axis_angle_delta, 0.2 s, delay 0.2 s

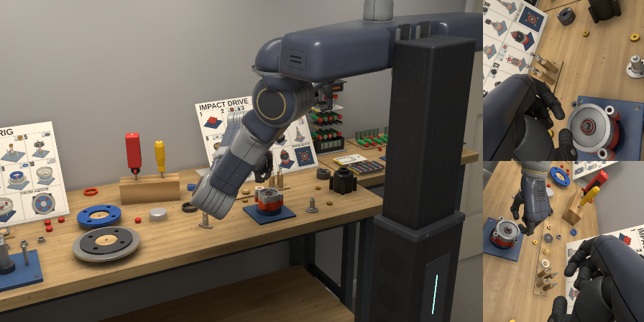R 461 -230 275, 0 0 -100, 48 88 0, 15, tips 17 25 106, 17 68 108, 6 44 74, -10 40 66, -21 39 60. L 454 -18 99, -6 4 -100, -50 86 7, 4, tips 18 -33 106, 18 -62 108, 6 -43 74, -10 -40 66, -22 -39 59. Base. Camera -751 888 743, 77 -53 -36, -57 -82 -2

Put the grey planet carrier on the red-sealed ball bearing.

right position: 0.0 0.0 0.0; gripper: 1.5; thumb: 0.0 0.0 0.0; index: 0.0 0.0 0.0; middle: 0.0 0.0 0.1; ring: 0.0 -0.1 0.0; little: 0.0 0.0 0.0
left position: 8.0 1.6 -2.5; rotation: -0.37 -0.55 0.75 3.7; gripper: 0.4; thumb: 0.0 0.0 -0.1; index: 0.0 0.1 0.0; middle: 0.0 0.0 0.1; ring: 0.0 -0.1 0.0; little: 0.0 0.0 0.1
base: 0.0 0.0 0.0
